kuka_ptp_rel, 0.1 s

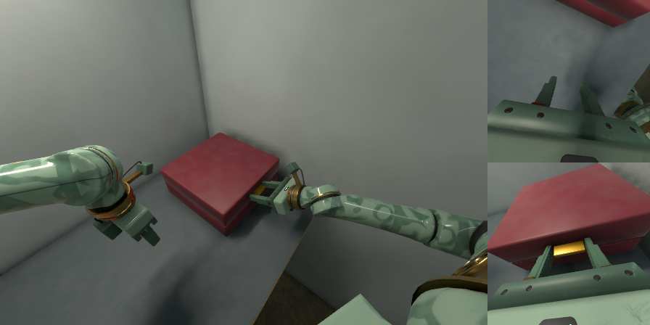R joints 5 61 -26 124 27 -31 43, 479 -252 96, 79 40 -46, 45 -89 -1, 60. L joints 104 28 -103 111 115 -88 52, 436 75 162, 5 -7 -100, -83 -55 0, 46. Torso joints 318. Camera 150 -36 565, 68 -32 -66, -43 -90 0

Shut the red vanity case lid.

R: PTP_REL {A1 -0.04, A2 0.01, A3 -0.03, A4 -0.19, A5 -0.06, A6 0.26, A7 -0.11}
R: GRIP(55.6)
L: PTP_REL {A1 0.00, A2 -0.05, A3 0.00, A4 -0.05, A5 0.02, A6 -0.01, A7 0.01}
